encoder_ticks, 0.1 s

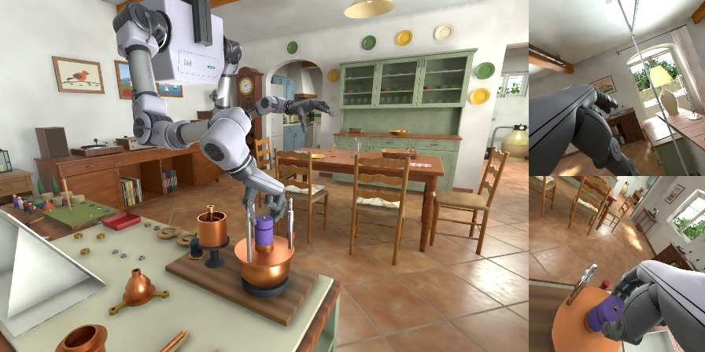R joints 18 12 81 44 -82 -62, 525 -270 211, 0 -1 -100, 50 87 -1, 38, tips 15 18 124, 23 71 125, 5 71 125, -12 43 56, -28 40 51. L joints -20 6 135 11 -35 12, 457 249 426, 66 -26 -71, -75 -13 -65, 96, tips 15 12 123, 26 -105 124, 5 -106 125, -16 -106 122, -40 -102 103. Torso joints 706. Base. Camera 836 -771 467, -51 83 -25, 85 52 -1
2254,2188,2971,2547,1120,1342,38,15,18,124,23,71,125,5,71,125,-12,43,56,-28,40,51,1820,2115,3581,2177,1654,2182,96,15,12,123,26,-105,124,5,-106,125,-16,-106,122,-40,-102,103,706,0,0,2048

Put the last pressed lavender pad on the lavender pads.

2253,2187,2970,2546,1122,1341,38,15,17,124,23,72,125,5,72,125,-12,42,56,-27,40,51,1820,2116,3581,2178,1654,2182,96,15,12,123,26,-105,124,5,-106,125,-16,-106,122,-40,-102,103,706,0,0,2048
